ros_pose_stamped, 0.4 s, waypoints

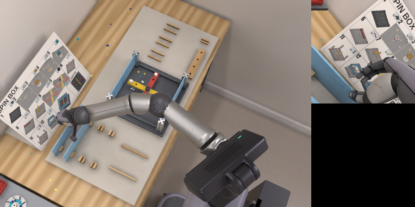R 688 -88 129, 0 0 -100, 100 -1 0, 23, tips 13 22 104, 20 57 105, 5 57 105, -8 34 56. Base. Camera 194 304 1608, 13 -40 -91, -90 -43 6
pose: {position: {x: 0.6881, y: -0.0876, z: 0.1290}, orientation: {x: -0.710, y: -0.704, z: -0.001, w: 0.001}}
gripper: {position: 0.0231}
thumb: {thumb_x: 0.0127, thumb_y: 0.0216, thumb_z: 0.1044}
index: {index_x: 0.0199, index_y: 0.0572, index_z: 0.1053}
middle: {middle_x: 0.0047, middle_y: 0.0574, middle_z: 0.1049}
ring: {ring_x: -0.0083, ring_y: 0.0337, ring_z: 0.0559}
base: {forward: 0.0000, left: 0.0000, turn_left: 0.000}

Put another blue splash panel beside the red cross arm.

pose: {position: {x: 0.6884, y: -0.0882, z: 0.0847}, orientation: {x: -0.710, y: -0.704, z: -0.001, w: 0.001}}
gripper: {position: 0.0234}
thumb: {thumb_x: 0.0128, thumb_y: 0.0217, thumb_z: 0.1040}
index: {index_x: 0.0198, index_y: 0.0575, index_z: 0.1053}
middle: {middle_x: 0.0047, middle_y: 0.0575, middle_z: 0.1050}
ring: {ring_x: -0.0076, ring_y: 0.0336, ring_z: 0.0555}
base: {forward: -0.0002, left: -0.0002, turn_left: 0.000}
